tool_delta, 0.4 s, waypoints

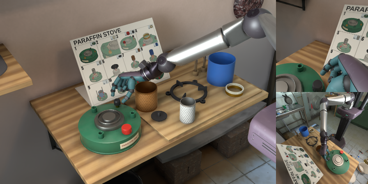R -108 762 1108, -47 81 -35, -74 -15 65, 26, tips 15 18 124, 15 76 126, 6 44 73, -10 41 64, -22 39 58. Base. Camera 868, -2 56 83, 100 4 0

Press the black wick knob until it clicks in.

R506500498485461500501t500500500i500501500m500500501r500500502l500500501 B500500500
